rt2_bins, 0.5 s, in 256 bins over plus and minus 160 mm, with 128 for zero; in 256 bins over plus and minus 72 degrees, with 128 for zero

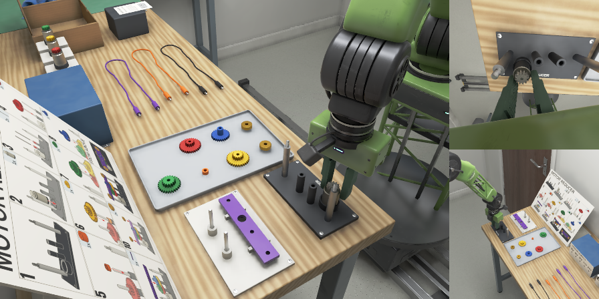R 701 161 32, 0 0 -100, 16 -99 0, 26. Camera 1102 401 514, -44 -62 -66, -80 60 -4

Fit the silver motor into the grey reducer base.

0 128 128 126 128 128 128 166
